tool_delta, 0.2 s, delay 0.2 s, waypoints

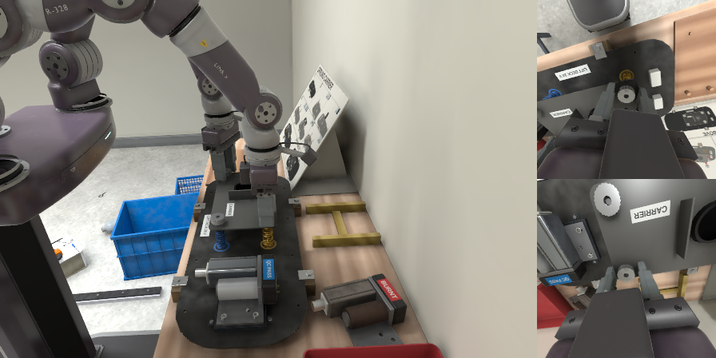R -23 419 613, 0 100 -1, 0 1 100, 41. L -127 419 810, 0 100 0, 41 0 91, 41. Base. Camera 497, -2 48 88, 100 5 0

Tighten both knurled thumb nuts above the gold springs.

R500500500500500500475 L500500499500500500475 B500500500
